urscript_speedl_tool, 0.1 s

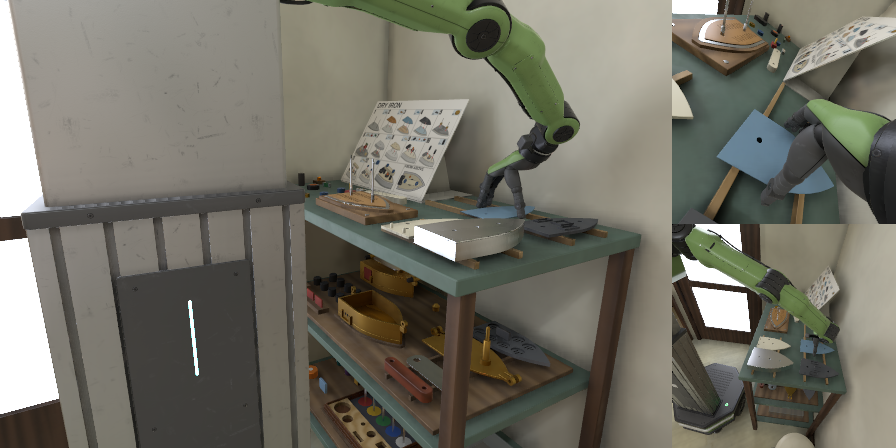R 371 226 975, -1 100 1, -45 -1 89, 96, tips 15 -13 123, 21 104 125, 4 106 125, -12 106 122. Base. Camera 1050, 0 26 97, 100 1 0

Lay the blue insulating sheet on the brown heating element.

speedl(in_tool([0.000, 0.000, 0.011, 0.00, 0.00, 0.00]), a=5)
rq_move(0)
set_thumb([0.000, 0.000, 0.000])
set_index([0.000, 0.000, 0.000])
set_middle([0.000, 0.000, 0.000])
set_ring([0.000, 0.000, 0.000])
set_base([0.000, 0.000, 0.00])
